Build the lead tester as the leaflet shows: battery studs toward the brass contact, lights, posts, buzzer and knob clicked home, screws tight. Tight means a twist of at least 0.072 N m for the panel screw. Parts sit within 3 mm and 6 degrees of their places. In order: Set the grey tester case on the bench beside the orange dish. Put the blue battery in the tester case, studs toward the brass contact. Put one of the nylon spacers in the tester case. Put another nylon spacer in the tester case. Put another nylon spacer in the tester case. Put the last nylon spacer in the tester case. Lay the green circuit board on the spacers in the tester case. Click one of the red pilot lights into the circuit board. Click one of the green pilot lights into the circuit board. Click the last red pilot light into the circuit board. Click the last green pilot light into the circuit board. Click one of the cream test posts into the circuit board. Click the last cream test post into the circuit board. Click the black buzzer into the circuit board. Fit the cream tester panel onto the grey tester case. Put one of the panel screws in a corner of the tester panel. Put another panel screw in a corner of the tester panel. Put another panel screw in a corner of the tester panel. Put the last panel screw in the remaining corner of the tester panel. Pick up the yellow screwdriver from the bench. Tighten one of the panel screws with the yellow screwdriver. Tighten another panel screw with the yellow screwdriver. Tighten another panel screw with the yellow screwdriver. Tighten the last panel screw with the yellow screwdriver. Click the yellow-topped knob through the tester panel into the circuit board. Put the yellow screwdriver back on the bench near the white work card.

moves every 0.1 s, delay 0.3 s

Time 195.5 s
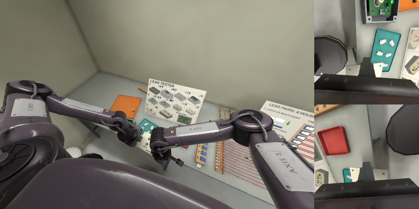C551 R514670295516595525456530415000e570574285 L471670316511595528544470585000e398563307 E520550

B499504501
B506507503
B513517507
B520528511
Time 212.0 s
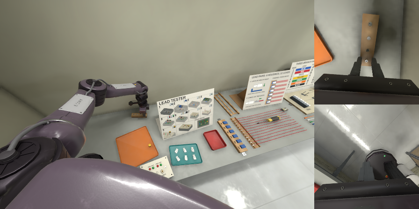C551 R611655209500600501454501411000e595536154 L473685373500600500500500600026e434575324 E520550

hold
hold
hold
L499495499
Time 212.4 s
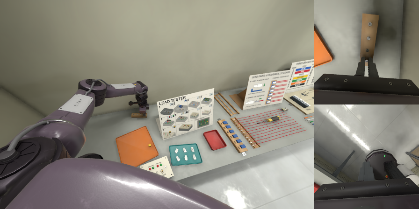C551 R611655209500600501454501411000e595536154 L473685373500600500500500600008e435575324 E520550

L499488499
L499478500
L499471497
L500469485
L500474470e476483497
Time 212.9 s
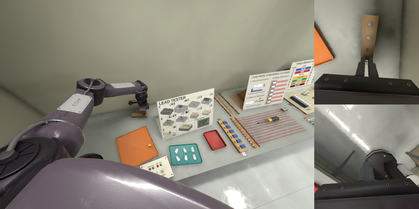C551 R611655209500600501454501411000e595536154 L473683373500600500500500600008e433574324 E520550

L500485457
L501495449499501500500
L502500447
L502500448500501500500
